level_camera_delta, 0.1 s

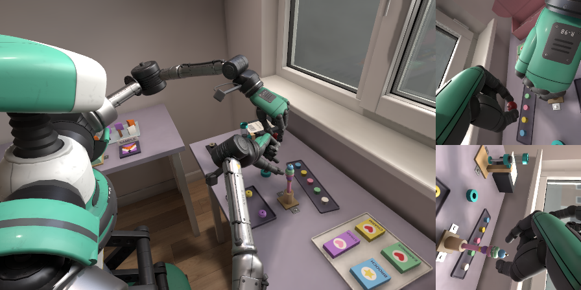R 120 435 493, 72 69 3, -4 0 100, 19, tips 15 23 125, 15 71 126, 7 43 69, -10 42 60, -22 40 54. L 127 377 563, 18 98 7, -72 8 69, 5, tips 15 -32 124, 16 -59 126, 7 -45 63, -10 -43 56, -22 -42 51. Base. Camera 603, -6 57 82, 99 11 0

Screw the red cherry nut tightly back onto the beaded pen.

R487495490501500484520t500485500i500514500m500499503r500498504l500500503 L520510467515508510495t501486496i503515495m500500500r500500500l500500500 B500500500
